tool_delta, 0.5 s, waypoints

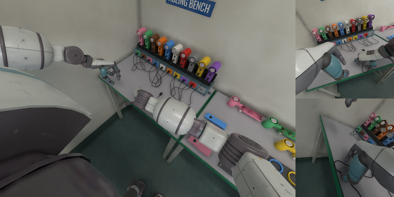R -59 743 490, -1 100 9, -13 -9 99, 11, tips 24 36 133, 26 80 135, 9 54 93. L -197 571 529, 28 94 -20, -63 2 -77, 11, tips 21 -36 153, 23 -81 155, 8 -54 93. Base. Camera 743, 0 82 57, 100 0 0

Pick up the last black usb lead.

R500500502500502500493t501505501i501495500m500500499 L500500499501500499501t500501500i500500500m500500500 B500500500
